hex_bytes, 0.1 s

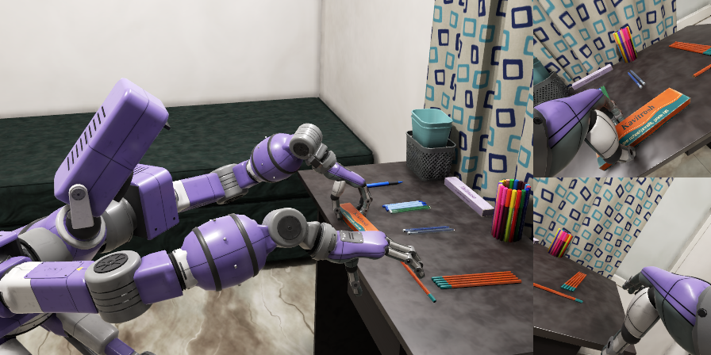R 212 619 934, 49 87 5, 87 -49 -4, 96, tips 15 -12 123, 21 106 124, 4 106 126, -13 107 122. L 209 713 1368, 6 98 -18, -99 4 -14, 41, tips 16 -17 124, 20 -73 125, 4 -71 125, -12 -68 121. Camera 729, 0 41 91, 100 1 0

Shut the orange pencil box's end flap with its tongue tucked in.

7DA8067D28008008000008008008008008008008008008008008008007E77DE7FD817803788BBE800800800800800800800800800800800800
